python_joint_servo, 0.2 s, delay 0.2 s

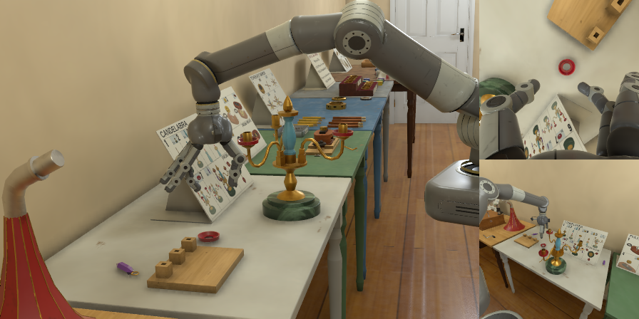R joints -48 49 -41 70 5 87 -66, 662 276 958, -2 -1 -100, 68 74 -2, 70, tips 0 -48 176, 30 117 163, 0 46 178, -30 125 157. Torso joints 705. Base. Camera -277 1436 1374, 58 -78 -24, -81 -58 -5
arm.servo_j([-0.834, 0.847, -0.720, 1.230, 0.094, 1.514, -1.144])
arm.gripper.move(0.070)
arm.move_thumb(0.000, -0.048, 0.176)
arm.move_index(0.030, 0.117, 0.163)
arm.move_middle(0.000, 0.046, 0.178)
arm.move_ring(-0.030, 0.125, 0.157)
torso.move(0.705)
base.move(0.000, 0.000, 0.000)

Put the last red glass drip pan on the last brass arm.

arm.servo_j([-0.805, 1.003, -0.684, 1.201, 0.242, 1.350, -1.054])
arm.move_index(0.030, 0.124, 0.157)
arm.move_middle(0.000, 0.045, 0.178)
